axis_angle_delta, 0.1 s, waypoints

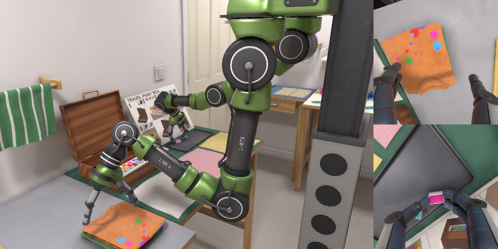R 681 -322 26, 0 -1 -100, 64 77 0, 24, tips 0 -19 145, 12 22 146, -12 21 146. L 417 400 117, 0 0 -100, 34 94 0, 126, tips 0 75 145, 12 -74 147, -12 -74 147. Base. Camera -167 873 640, 52 -78 -34, -84 -54 -2

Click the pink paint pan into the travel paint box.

right position: 0.0 0.0 0.2; rotation: 0.09 0.73 0.68 0.7; gripper: 0.9; thumb: 0.0 1.5 -0.5; index: 0.0 -1.4 -0.4; middle: 0.0 -1.1 -0.3
left position: 0.0 0.0 0.0; rotation: -0.80 -0.02 0.59 0.4
base: 0.0 0.0 0.0
